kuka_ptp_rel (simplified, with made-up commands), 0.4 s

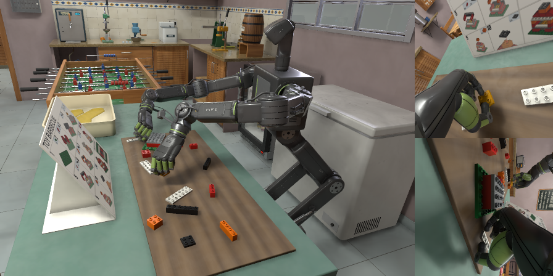R joints 73 14 -67 47 108 -56 -111, 673 -13 10, 59 26 -76, -39 92 1, 13, tips 17 27 106, 17 67 108, 6 43 74, -10 40 66, -21 39 59. L joints 106 51 -114 93 62 -76 92, 571 355 49, 0 -1 -100, -71 -71 1, 8, tips 17 -30 106, 18 -62 107, 6 -44 66, -10 -42 59, -21 -40 53. Torso joints 344. Base. Camera 606 1222 581, -19 -89 -42, -98 19 4

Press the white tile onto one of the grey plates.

R: PTP_REL {A1 -0.04, A2 -0.09, A3 0.04, A4 -0.18, A5 0.02, A6 -0.01, A7 -0.13}
R: GRIP(5.0)
R: SET_thumb({thumb_x 0.7, thumb_y 5.1, thumb_z -0.2})
R: SET_index({index_x 0.4, index_y -7.7, index_z 0.4})
L: PTP_REL {A1 -0.01, A2 -0.06, A3 0.00, A4 -0.05, A5 0.01, A6 -0.01, A7 0.00}
L: GRIP(5.9)
L: SET_thumb({thumb_x 1.1, thumb_y -0.2, thumb_z 0.8})
L: SET_middle({middle_x 0.0, middle_y 0.1, middle_z 1.5})
